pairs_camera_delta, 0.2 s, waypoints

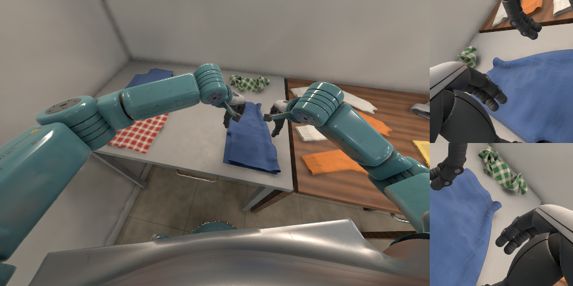R 211 -62 517, 0 54 84, 15 -83 53, 57, tips 15 11 124, 21 83 125, 4 83 125. L 67 -88 535, 0 54 84, -64 65 -42, 57, tips 15 -11 124, 21 -83 125, 4 -83 125. Base. Head -6 57. Camera 1304, 0 -54 -84

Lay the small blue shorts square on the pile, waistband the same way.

R: position x=+1 y=+9 z=+12 rotation rx=+0.3 ry=+0.2 rz=+0.2 grip=-1 thumb thumb_x=+0 thumb_y=+0 thumb_z=+0 index index_x=+0 index_y=+0 index_z=+0 middle middle_x=+0 middle_y=+0 middle_z=+0 | L: position x=+4 y=+8 z=+12 rotation rx=+0.0 ry=+0.6 rz=+0.8 grip=+1 thumb thumb_x=+0 thumb_y=+0 thumb_z=+0 index index_x=+0 index_y=+0 index_z=+0 middle middle_x=+0 middle_y=+0 middle_z=+0 | base forward=+0 left=+1 turn_left=+0.0 | head pan=+0.9 tilt=+0.0
